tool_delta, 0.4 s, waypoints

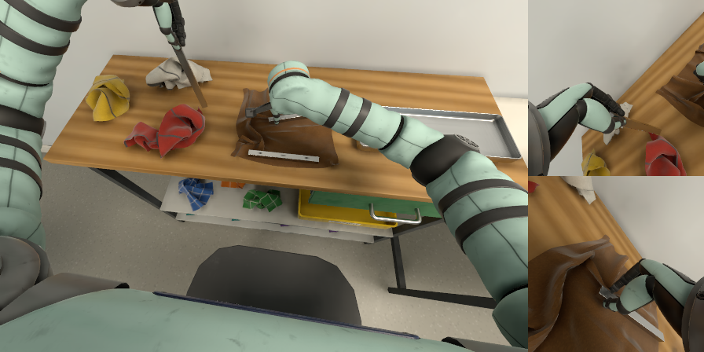R 22 445 398, 0 100 0, -7 0 100, 6, tips 11 22 105, 14 44 106, 5 37 55. L -172 246 408, 0 100 0, -12 0 -99, 2, tips 12 -33 104, 17 -45 104, 3 -51 105. Base. Head 8 55. Camera 1313, -2 90 43, 100 2 0

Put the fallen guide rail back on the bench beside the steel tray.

R497500476500500500494t504524492i504477489m500500498 L500500499500500500498t498491496i500500500m501509496 B500500500 E500500
